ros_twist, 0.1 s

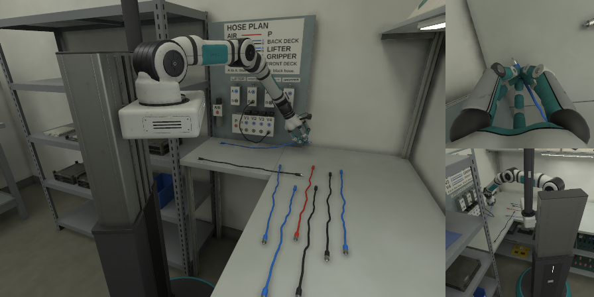R 660 495 82, 53 -8 -85, -84 12 -53, 9, tips 0 -12 145, 9 -3 145, 9 10 146, -9 10 145, -9 -3 145. Base. Camera 224 -713 530, 1 93 -37, 100 -2 -2

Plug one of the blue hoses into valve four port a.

twist: {linear: {x: 0.001, y: -0.003, z: 0.010}, angular: {x: 0.00, y: 0.00, z: 0.00}}
gripper: {position: 0.000}
thumb: {thumb_x: 0.000, thumb_y: -0.047, thumb_z: 0.029}
index: {index_x: 0.069, index_y: -0.020, index_z: 0.041}
middle: {middle_x: 0.049, middle_y: 0.060, middle_z: 0.041}
ring: {ring_x: -0.040, ring_y: 0.060, ring_z: 0.041}
little: {little_x: -0.088, little_y: -0.018, little_z: 0.047}
cmd_vel: {linear: {x: 0.000, y: 0.000}, angular: {z: 0.00}}
